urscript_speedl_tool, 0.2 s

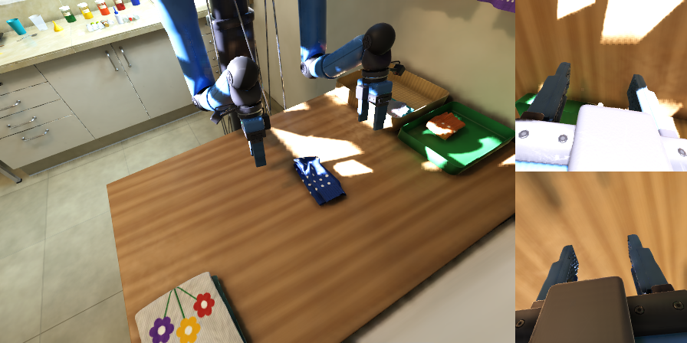R -41 501 467, 8 94 -32, 23 -33 -92, 60. L 305 504 590, 7 95 -30, -24 31 92, 68. Base. Camera 601, -7 77 63, 100 8 0

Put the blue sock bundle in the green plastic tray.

speedl(in_tool([-0.136, 0.025, 0.005, 0.05, 0.07, -0.23]), a=5) # right
rq_move(92) # right
speedl(in_tool([0.025, -0.009, 0.004, 0.00, 0.00, 0.00]), a=5) # left
rq_move(70) # left
set_base([0.000, 0.000, 0.00])
